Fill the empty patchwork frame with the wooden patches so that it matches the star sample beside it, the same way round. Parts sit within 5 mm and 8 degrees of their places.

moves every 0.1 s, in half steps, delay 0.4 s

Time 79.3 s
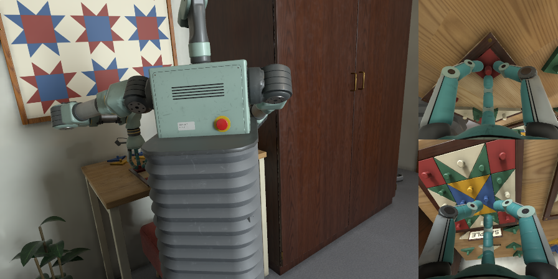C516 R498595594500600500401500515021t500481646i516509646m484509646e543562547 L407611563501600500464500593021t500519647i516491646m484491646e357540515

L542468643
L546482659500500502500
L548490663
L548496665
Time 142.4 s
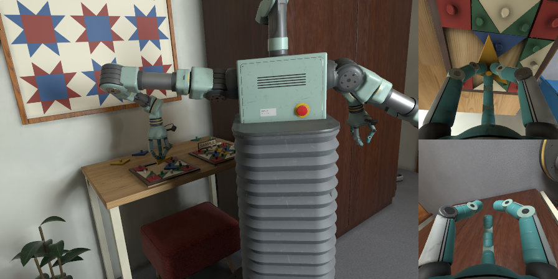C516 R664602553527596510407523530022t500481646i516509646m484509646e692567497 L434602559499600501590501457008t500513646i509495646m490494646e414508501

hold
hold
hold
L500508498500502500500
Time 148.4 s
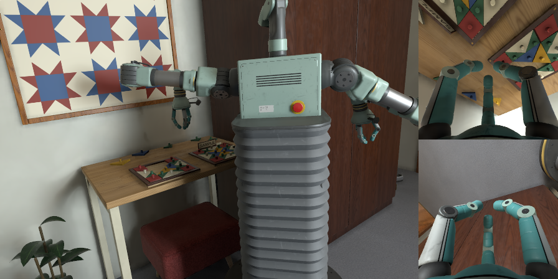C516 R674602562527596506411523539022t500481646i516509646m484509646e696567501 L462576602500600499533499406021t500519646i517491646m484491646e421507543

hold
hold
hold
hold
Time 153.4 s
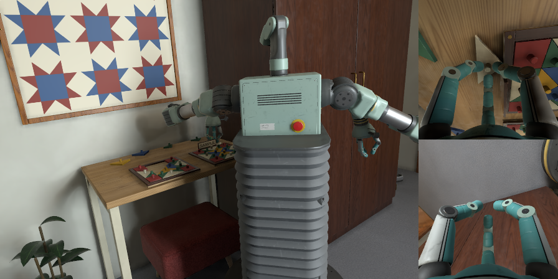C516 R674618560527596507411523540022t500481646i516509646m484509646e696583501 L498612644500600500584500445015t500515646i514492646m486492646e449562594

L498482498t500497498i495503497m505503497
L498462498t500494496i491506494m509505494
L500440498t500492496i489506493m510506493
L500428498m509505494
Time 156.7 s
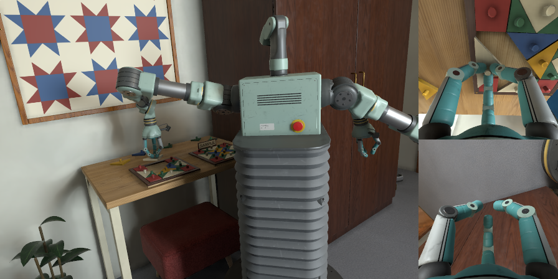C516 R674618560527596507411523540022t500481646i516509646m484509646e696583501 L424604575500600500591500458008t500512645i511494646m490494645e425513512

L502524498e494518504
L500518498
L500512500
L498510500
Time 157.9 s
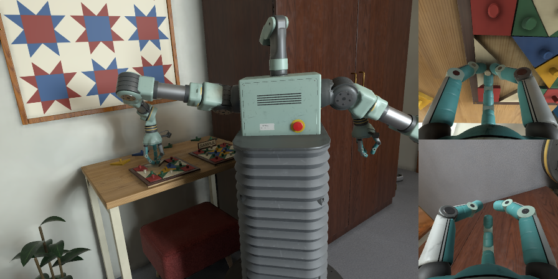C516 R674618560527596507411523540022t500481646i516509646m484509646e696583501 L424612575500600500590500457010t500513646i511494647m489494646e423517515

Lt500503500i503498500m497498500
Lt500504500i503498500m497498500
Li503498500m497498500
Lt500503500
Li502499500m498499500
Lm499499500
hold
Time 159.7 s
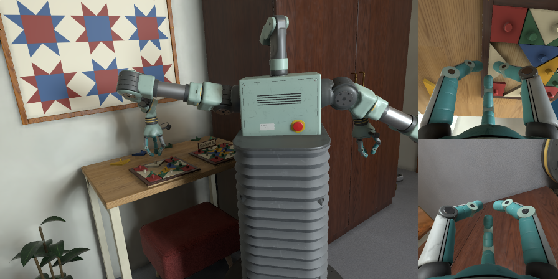C516 R674618560527596507411523540022t500481646i516509646m484509646e696583501 L424602588500600501593501463021t500519646i516491646m484491646e422518525

L514500662504476502500
L514504660504476502500
L514506656504478502500
L514508648504480502500e576580645
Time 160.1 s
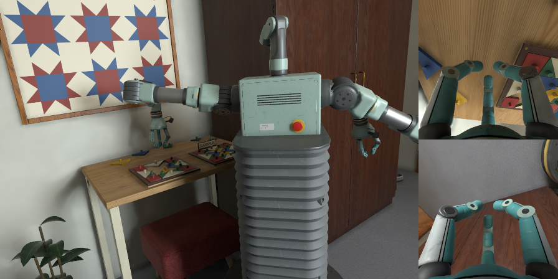C516 R674618560528596507411523540022t500481646i516509646m484509646e696583501 L426601612499600503596501474021t500519646i516491646m484491646e421526542

L512506620504484502500e572546621
L509502588504490504500
L505498550
hold
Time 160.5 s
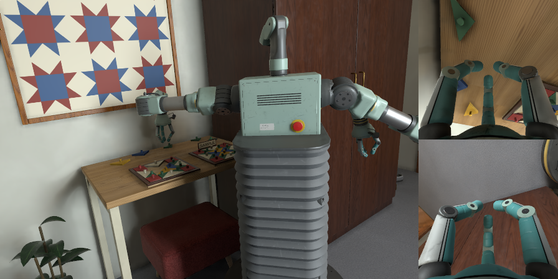C516 R674618560528596507411523540022t500481646i516509646m484509646e696583501 L428602643498600504599502489021t500519646i516491646m484491646e430547574

hold
hold
hold
L498514498
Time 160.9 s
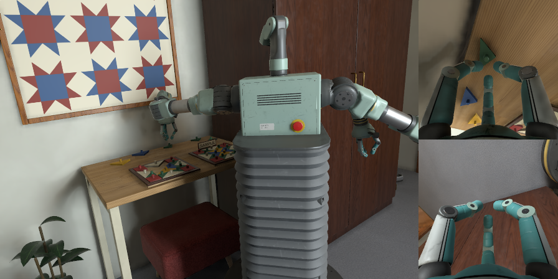C516 R674618560527596507411523540022t500481646i516509646m484509646e696583501 L429603657498600505600503495021t500519646i516491646m484491646e437550584

L498532500
L498546500500498500500
L498546500t500497500i497502500m503501500
L500536500i496502500m504502500
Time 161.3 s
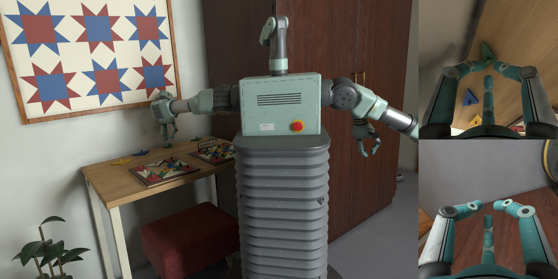C516 R674618560528596507411523540022t500481646i516509646m484509646e696583501 L430603658497600506600503495021t500519646i516491646m484491646e438550585

L500522500t500496500i496502500
L502510500t500496500i496502500m504502500
Li496502500m504502500
Lt500496500i496503500m504502500
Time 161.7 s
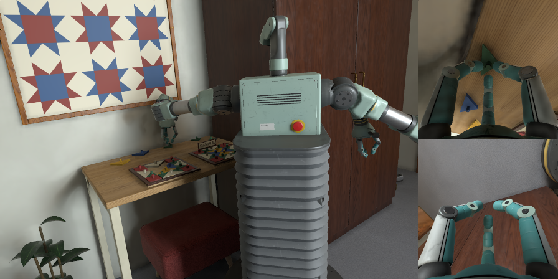C516 R674618560528596507411523540022t500481646i516509646m484509646e696583501 L429610659497600505600504495020t500518646i516491647m484491646e438553585

L500494496t500499500i498501499m501501499
L500480496t500497498i494503496m505503497
L500464494t500494496i490506493m509506494
L502444484t500492496i489506494m511506494
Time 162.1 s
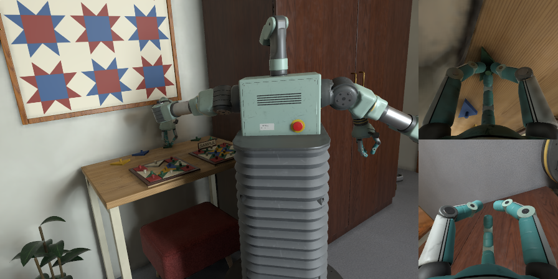C516 R674618560527596507411523540022t500481646i516509646m484509646e696583501 L429613659497600505600503495011t500513646i512493647m489493647e439554586

L504436468500498500500
L505444432500492500500t500493497i491505495
L506458396500486500500
L508474366500480500500
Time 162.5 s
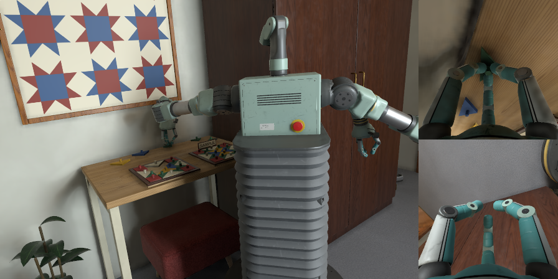C516 R674618560528596507411523540022t500481646i516509646m484509646e696583501 L429610659497600505600504495008t500512646i510494646m489494646e438552585

L510486352500476500500
L512492346500474498500
L514496346500474498500
L514498346498474498500
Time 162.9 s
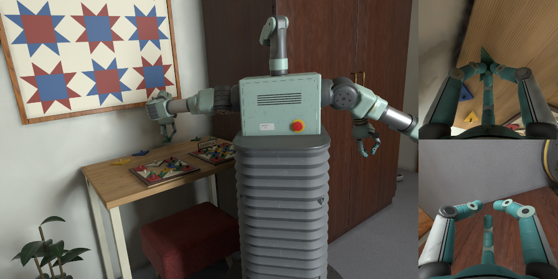C516 R674618560527596507411523540022t500481646i516509646m484509646e696583501 L429602650496600506600504499008t500512646i510494646m490494646e432548576

L514498346498474498500e490416376
L512500344498474498500
L512504346500474498500
L510508350500474498500
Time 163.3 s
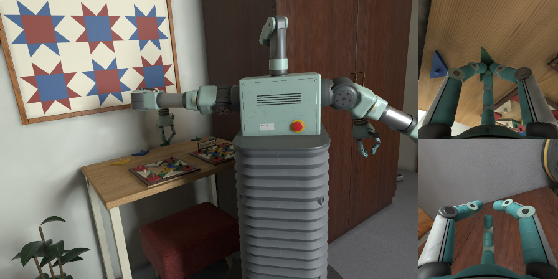C516 R674618560528596507411523540022t500481646i516509646m484509646e696583501 L431601625495600506599504513008t500512646i510494646m490494646e422532553

L510510360500476498500e518460390
L510510388500482500500e517472412
L507508418498488500500e513484436
L505504452
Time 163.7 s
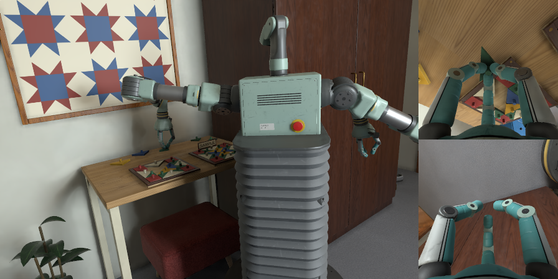C516 R674618560527596507411523540022t500481646i516509646m484509646e696583501 L433601600494600505596504527008t500512646i510494646m490494646e421519532

hold
hold
hold
L498510498500498500500
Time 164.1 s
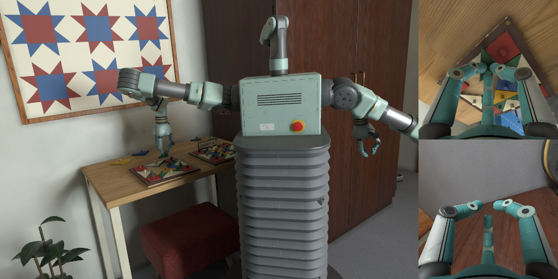C516 R674618560527596507411523540022t500481646i516509646m484509646e696583501 L434603580494600504592504538008t500512646i510494646m490494646e424513516

L496520498
L496530498
L498530498
L500524498
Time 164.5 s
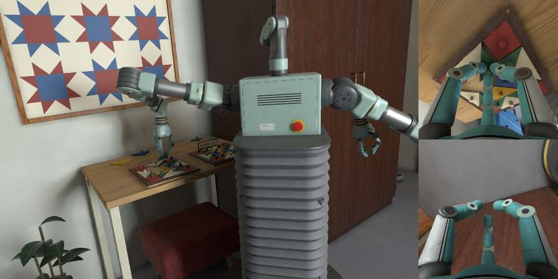C516 R674618560527596507411523540022t500481646i516509646m484509646e696583501 L435604577494600503592504539008t500512646i510494646m490494646e425512514

L500518498
L500512500
L500510500
L500506500
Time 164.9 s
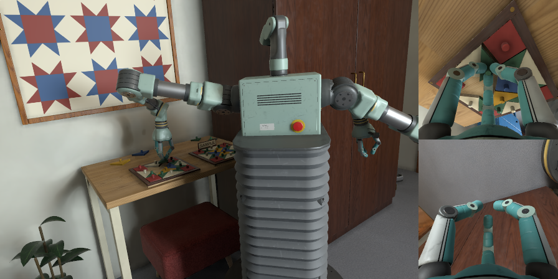C516 R674618560527596507411523540022t500481646i516509646m484509646e696583501 L434609577494600503592504540008t500512646i510494646m490494646e424514516

L500504500
hold
L500500498
hold
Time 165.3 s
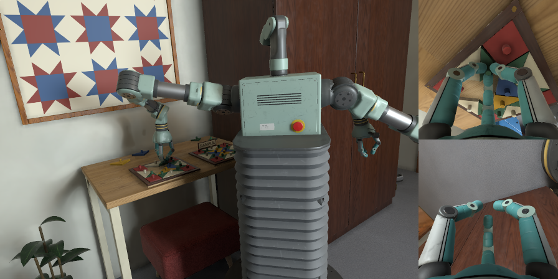C516 R674618560527596507411523540022t500481646i516509646m484509646e696583501 L434611577494600503592504540008t500512646i510494646m490494646e423515517

hold
L502498498
L502498496t500495497i493504496m507504496
L502496496t500498499i498501499m502502499
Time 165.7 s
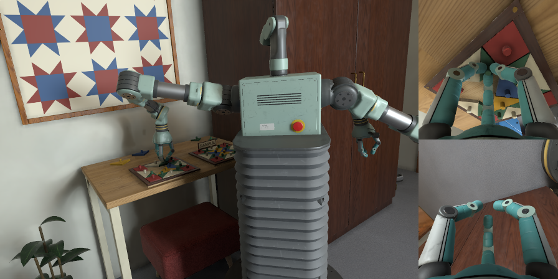C516 R674618560527596507411523540022t500481646i516509646m484509646e696583501 L434612577494600503592504540008t500512646i510494646m490494646e423516517

Lt500501500i501500500m499500500
L502496498t500502500i502499500m498499500
Lt500503500i503498500m497498500
Lt500504500i503498500m497498500
Lt500503500i503498500m497498500
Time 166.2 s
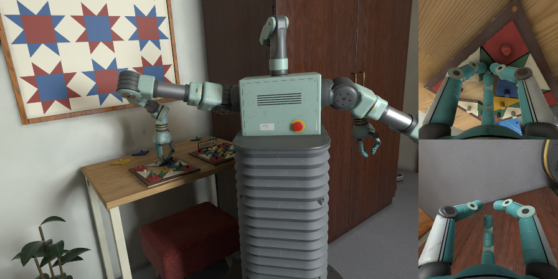C516 R674618560527596507411523540022t500481646i516509646m484509646e696583501 L434612577494600503591504540009t500513646i511494646m489494646e423516517

Lt500502500i503498500
Lm498499500
Lt500501500
hold
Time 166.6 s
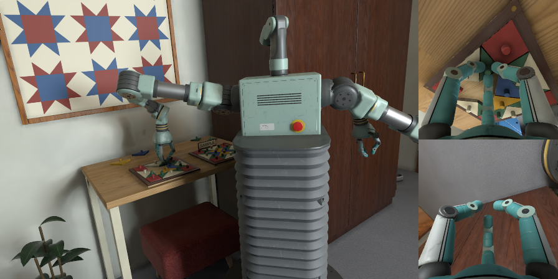C516 R674618560527596507411523540022t500481646i516509646m484509646e696583501 L434612577494600503591504540015t500516646i514492646m487492646e423516517

Lt500501500
Lt500501501
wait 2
L500480500500498500500
L502464506500494500500
L511446534500474498500
L525442568500454498500e489518548
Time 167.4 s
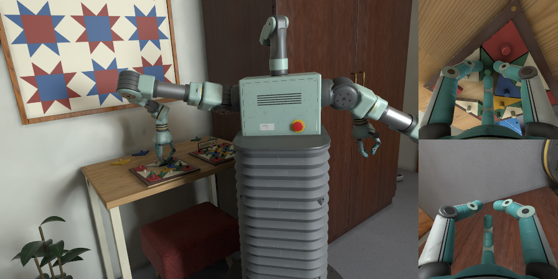C516 R674618560527596507411523540022t500481646i516509646m484509646e696583501 L434612577494600503592504540022t500519647i516491646m484491646e423516517

L538452611500432496500
L546466639500420496500
L552482653502414494500
L554492657502412494500
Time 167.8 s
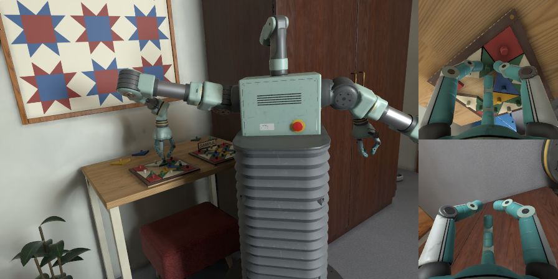C516 R674618560527596507411523540022t500481646i516509646m484509646e696583501 L435606580494600503588504547022t500519647i516491646m484491646e424514517

L556496657504410496500
L556496657504410496500
L556496659504410496500
L556496659504410496500e562594653
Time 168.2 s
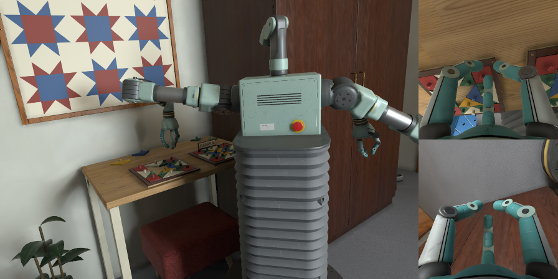C516 R674618560527596507411523540022t500481646i516509646m484509646e696583501 L442601603496600501559502581022t500519647i516491646m484491646e421523536

L556498657504410498500
L556496657506410498500
L556498657506412500500
L556500655506412500500
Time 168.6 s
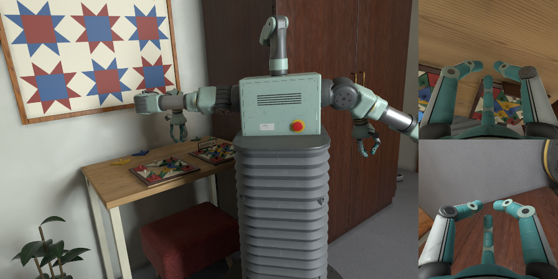C516 R674618560528596507411523540022t500481646i516509646m484509646e696583501 L451601630499600501510499599022t500519647i516491646m484491646e424539561

L554506647504416502500e626500628
L548508637506422502500e628480616
L536504615506438502500e621468598
L527502588506454502500e607474574
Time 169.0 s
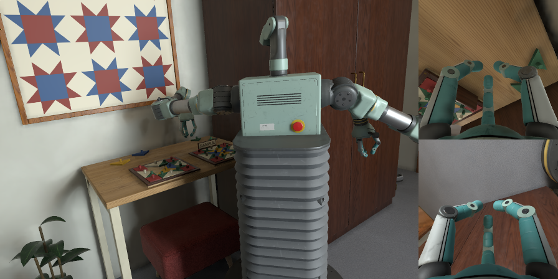C516 R674618560528596507411523540022t500481646i516509646m484509646e696583501 L462601660500600503453497588022t500519647i516491646m484491646e443552591

L515500552504474502500e575482547
L506498524504488502500
hold
hold
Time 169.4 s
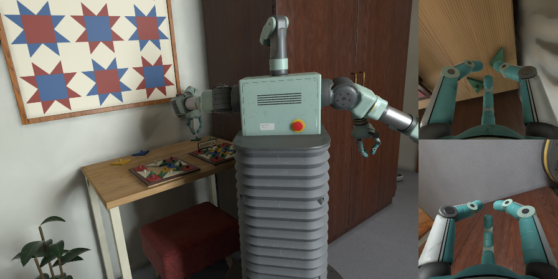C516 R674618560527596507411523540022t500481646i516509646m484509646e696583501 L469602681498600504423496563022t500519647i516491646m484491646e463548609

hold
L500498498
L502504498
L502522498
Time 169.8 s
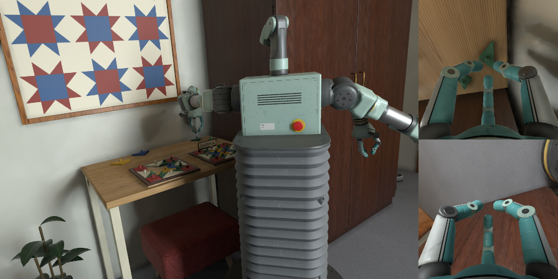C516 R674618560527596507411523540022t500481646i516509646m484509646e696583501 L470602685497600505419495559022t500519647i516491646m484491646e468547611

L502538498
L500548498
L500546500t500495500i496502500m504502500
L500536498
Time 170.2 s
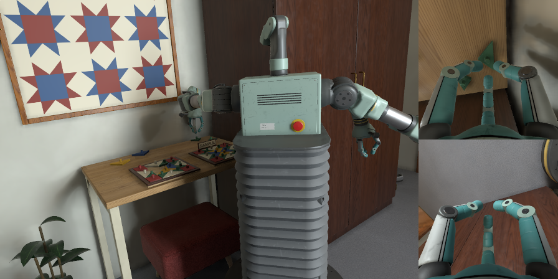C516 R674618560527596507411523540022t500481646i516509646m484509646e696583501 L470603685497600505419495559022t500519647i516491646m484491646e468547611

L500522498t500494500i496502500
Lt500495500i496502500m504502500
Lt500495500i496502500m504502500
Lt500499499i501500500m504502500
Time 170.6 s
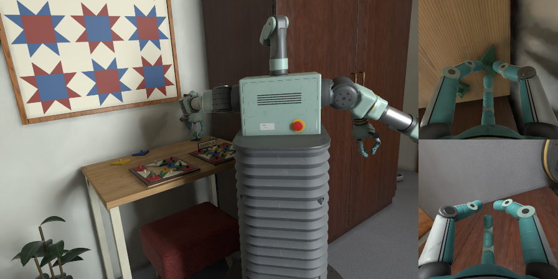C516 R674618560527596507411523540022t500481646i516509646m484509646e696583501 L470611685497600505419495559018t500517647i515491647m485492646e469551611

L500494498t500497498i498502498m503502498
L500478498t500493497i493504496m506504496
L498458492t500493497i491505496m507504496
L492440480
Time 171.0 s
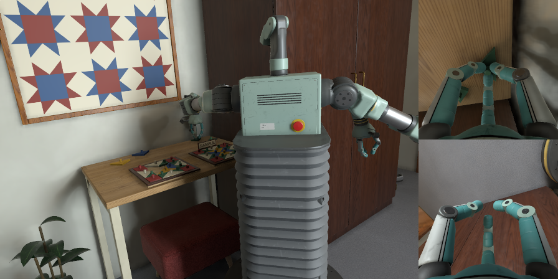C516 R674618560527596507411523540022t500481646i516509646m484509646e696583501 L470613685497600505419495559010t500512647i511493647m489493647e470552611

L483438458500504500500i493505496
L469448426500510500500
L456462395500516500500m507504496
L444478369500520500500t500493497i492505496
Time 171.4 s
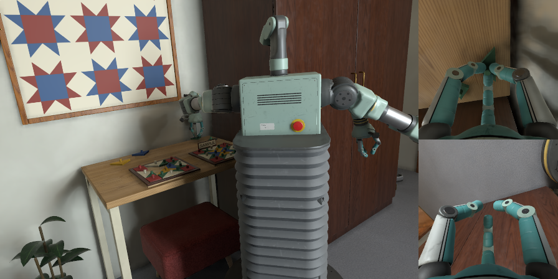C516 R674618560527596507411523540022t500481646i516509646m484509646e696583501 L470609685497600505419495559008t500511647i511493646m489494646e469551611

R500498498 L438488355498524500500t500493496i491505495m509505495
L436494347498526500500t500492495i490506494m510506494
L436498347498528500500
L436498347498528498500t500492496
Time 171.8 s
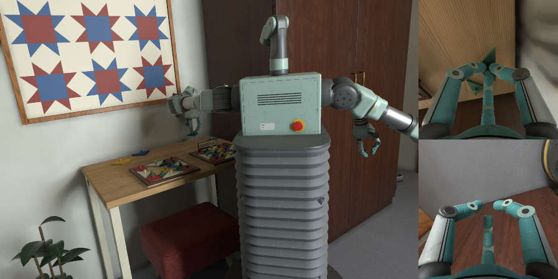C516 R674618560527596507411523540022t500481646i516509646m484509646e696583501 L464601673497600506423494564008t500511647i511493646m490494646e455548603

L436496347498528498500
L436496347498528498500
L436496347498528500500
L438496347498526500500
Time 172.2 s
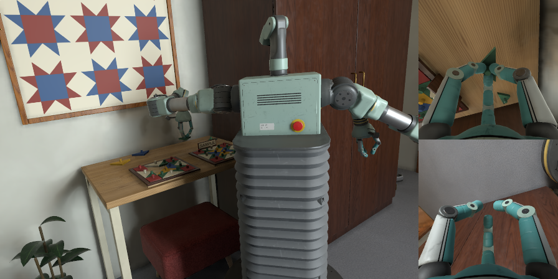C516 R674618560527596507411523540022t500481646i516509646m484509646e696583501 L454601648497600506434494574007t500511646i511494646m490494646e434546581

L438496347500526500500e478436348
L438496349500526500500
L436498349500526500500
L436500347498528500500
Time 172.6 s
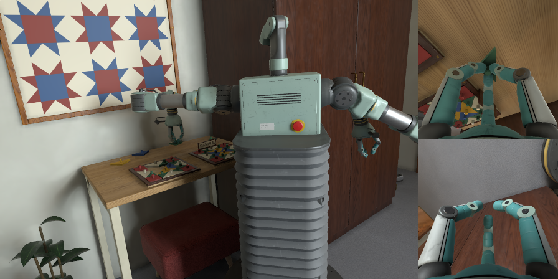C516 R674618560528596507411523540022t500481646i516509646m484509646e696583501 L441601619499600506448494585007t500511646i511494646m490494646e421533549

L436502349498528500500e524454358
L440506353500526500500e532464366
L444510365500524500500e534476380
L456510389500518500500
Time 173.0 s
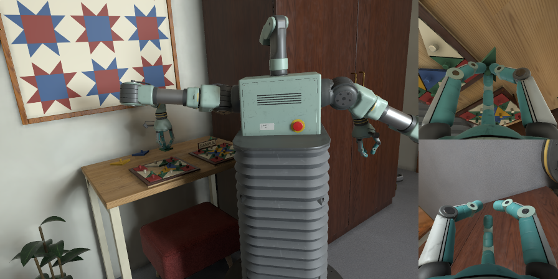C516 R674618560527596507411523540022t500481646i516509646m484509646e696583501 L432601597499600506460494592007t500511646i511494646m490494646e420526530

L467508419498512500500
L481504456
L490500480
L496498494500502500500
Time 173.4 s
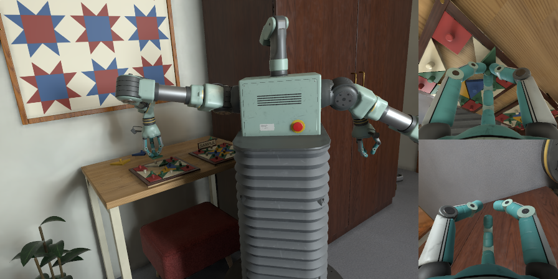C516 R674618560527596507411523540022t500481646i516509646m484509646e696583501 L421603571500600506476494597007t500511646i511494646m490494646e426518503

hold
hold
L502500498
L502510498500496500500
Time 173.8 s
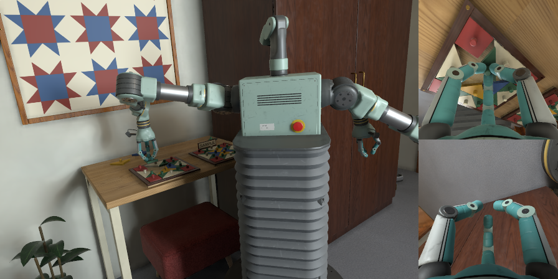C516 R674618560527596507411523540022t500481646i516509646m484509646e696583501 L419603566500600505478495597007t500511646i511494646m490494646e428517499

L502522498500492500500
L502528498
L500528500
L500524500
